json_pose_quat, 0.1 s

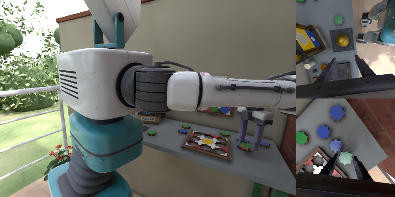R 550 -349 56, 1 -1 -100, -53 -85 0, 57. L 298 267 190, 0 0 -100, -95 -30 0, 70. Base. Camera -179 -454 390, 67 71 -22, 73 -69 2
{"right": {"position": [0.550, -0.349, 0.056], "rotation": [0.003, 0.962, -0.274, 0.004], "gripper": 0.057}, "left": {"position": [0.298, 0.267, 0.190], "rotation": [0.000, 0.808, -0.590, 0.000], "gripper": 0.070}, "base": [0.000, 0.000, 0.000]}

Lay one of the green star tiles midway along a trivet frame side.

{"right": {"position": [0.535, -0.300, 0.056], "rotation": [0.000, 0.965, -0.262, 0.000], "gripper": 0.047}, "left": {"rotation": [0.001, 0.808, -0.590, 0.000]}}
